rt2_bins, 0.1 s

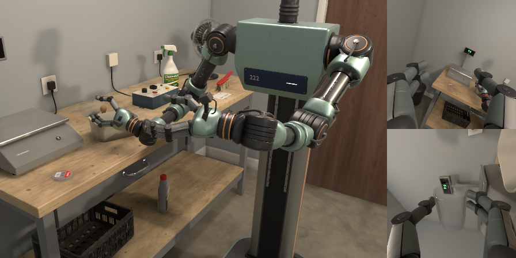R 389 -608 1068, 21 -92 33, 13 -30 -94, 56, tips 0 -38 145, 12 35 146, -12 36 146. L 690 -78 1246, 22 -97 6, -92 -18 35, 88, tips 0 53 145, 12 -52 147, -12 -52 146. Camera 1330 404 1535, -79 -48 -38, -53 85 2

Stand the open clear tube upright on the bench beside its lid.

0 136 131 125 123 150 134 172 128 128 128 128 128 128 128 128 128 128 128 128 128 128 128 75 128 128 128 128 128 128 128 128 128
